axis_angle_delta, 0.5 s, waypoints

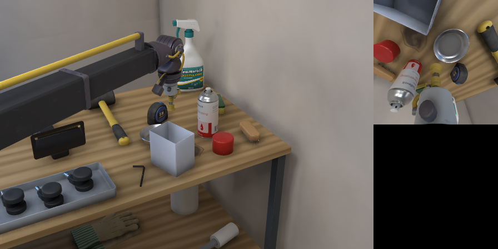R 514 -856 115, 0 0 -100, 56 83 0, 40. Camera -628 -309 794, 77 -40 -50, -47 -88 -1

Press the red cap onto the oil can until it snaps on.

position: -8.7 -8.7 0.0; rotation: 0.47 0.83 0.31 0.1
